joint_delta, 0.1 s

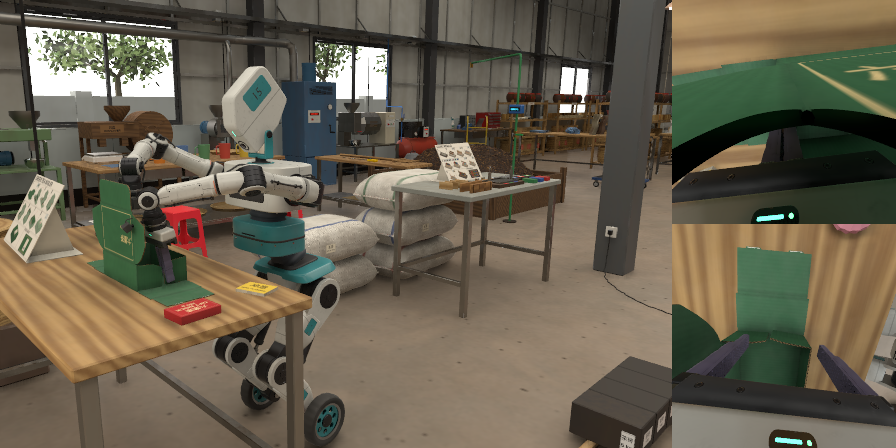R joints 121 23 -120 83 -59 79 -34, 512 -135 90, 0 0 -100, -99 13 0, 127. L joints 106 12 -118 57 -56 88 -143, 540 115 26, -19 0 -98, -2 -100 0, 2. Torso joints 228. Base. Camera 1410 1633 556, -72 -67 -21, -68 73 0

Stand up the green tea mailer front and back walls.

R503512485550464453538482 L498507496520492479510518 T499 B500500500
